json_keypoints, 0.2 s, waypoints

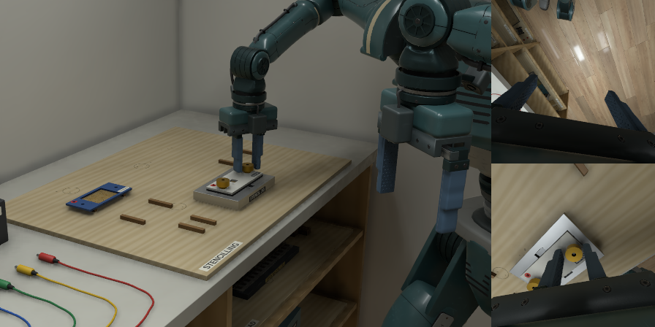R 277 -419 56, 0 0 -100, -99 -15 0, 32. L 342 238 245, 0 0 -100, 0 100 0, 110. Base. Camera 819 887 567, -36 -87 -34, -93 37 2
{"right": {"points": [277.1, -419.4, 175.7, 303.0, -415.3, 55.7, 251.3, -423.2, 55.6]}, "left": {"points": [341.7, 238.3, 365.4, 341.6, 303.3, 245.3, 341.7, 173.3, 245.4]}, "base": [0.0, 0.0, 0.000]}

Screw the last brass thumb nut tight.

{"right": {"points": [276.1, -419.3, 176.6, 297.2, -402.5, 56.8, 256.9, -435.9, 56.5]}, "left": {"points": [341.7, 238.3, 365.5, 341.5, 303.2, 245.5, 341.7, 173.2, 245.5]}, "base": [-0.1, 0.0, 0.000]}
